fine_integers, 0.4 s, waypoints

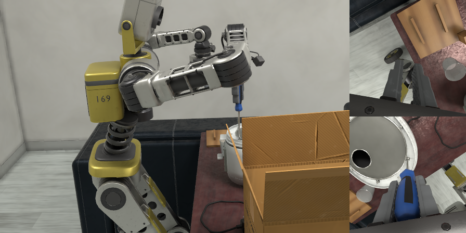R 361 -66 319, 1 2 -100, -53 -85 -2, 24. L 290 391 243, -1 0 -100, 69 -73 0, 15. Base. Camera 128 -1618 817, 1 94 -33, 100 -4 -7
36142,-6629,31884,-29970,8634,-117,2393,29018,39052,24317,-29173,-11628,95,1451,0,0,0

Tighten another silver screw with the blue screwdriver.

36086,-6644,31387,-29290,10868,-55,0,29031,39051,24291,-29170,-11627,111,1451,-2,0,-1
